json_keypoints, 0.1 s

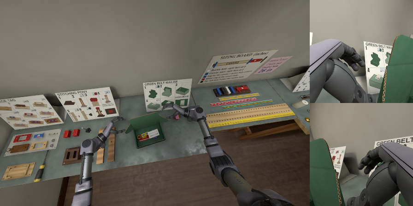R 503 -159 1066, -1 86 -51, 87 26 43, 60, tips 15 9 124, 24 84 126, 5 84 125, -14 85 122, -36 85 109. L 477 166 1065, 12 -85 -51, -89 13 -43, 60, tips 15 -9 125, 24 -84 126, 5 -84 125, -14 -84 122, -36 -84 109. Base. Head -12 62. Camera 223 -13 1802, 46 -10 -88, -21 -98 0
{"right": {"points": [503.5, -262.1, 1127.2, 468.0, -169.1, 1049.1, 537.2, -148.3, 1083.4], "thumb": [15.0, 9.4, 124.4], "index": [23.9, 84.4, 125.5], "middle": [5.0, 84.3, 125.4], "ring": [-14.2, 84.7, 121.7], "little": [-36.0, 84.7, 109.2]}, "left": {"points": [462.4, 268.1, 1126.2, 441.5, 171.0, 1047.8, 512.8, 160.6, 1082.6], "thumb": [14.9, -9.2, 124.6], "index": [23.9, -84.0, 125.5], "middle": [5.0, -84.5, 125.5], "ring": [-14.1, -84.4, 121.6], "little": [-35.9, -84.2, 109.1]}, "base": [0.0, 0.0, 0.000], "head": [-0.211, 1.081]}

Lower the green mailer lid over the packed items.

{"right": {"points": [487.2, -250.4, 1127.3, 451.7, -157.4, 1049.4, 520.9, -136.6, 1083.8], "thumb": [15.0, 9.2, 124.3], "index": [23.9, 84.6, 125.5], "middle": [5.0, 84.6, 125.5], "ring": [-14.2, 84.5, 121.7], "little": [-35.8, 84.7, 109.2]}, "left": {"points": [447.8, 254.2, 1126.6, 427.0, 157.1, 1048.3, 498.1, 146.6, 1083.2], "thumb": [14.9, -9.0, 124.7], "index": [23.8, -84.2, 125.6], "middle": [5.0, -84.8, 125.5], "ring": [-14.4, -84.2, 121.6], "little": [-35.9, -83.9, 109.1]}, "base": [-0.1, -0.1, 0.000]}
